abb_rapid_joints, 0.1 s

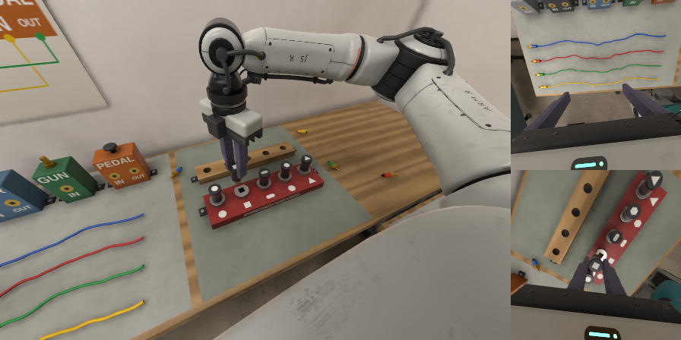R joints 101 36 -88 104 -80 96 139, 440 -140 117, 1 0 -100, -95 -33 -1, 32. L joints -1 124 15 89 125 -102 7, 365 474 282, 0 0 -100, 0 -100 0, 128. Torso joints 368. Base. Head -28 46. Camera 141 -38 438, 61 -32 -72, -47 -88 0
T_ROB_R: MoveAbsJ [100.8,36.4,-88.3,103.8,-80.4,95.6,139.0], vmax, fine, tool0;
T_ROB_R: g_MoveTo 32.4;
T_ROB_L: MoveAbsJ [-1.4,124.0,14.9,88.9,124.5,-101.5,7.5], vmax, fine, tool0;
T_ROB_L: g_MoveTo 128.0;
Set_torso [368.1];
Set_base [0.0,0.0,0.0];
Set_head [-27.9,46.3];

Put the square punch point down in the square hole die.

T_ROB_R: MoveAbsJ [99.8,37.9,-89.4,106.7,-80.9,94.5,143.1], vmax, fine, tool0;
T_ROB_R: g_MoveTo 19.4;
T_ROB_L: MoveAbsJ [-1.4,124.0,14.8,88.9,124.5,-101.5,7.5], vmax, fine, tool0;
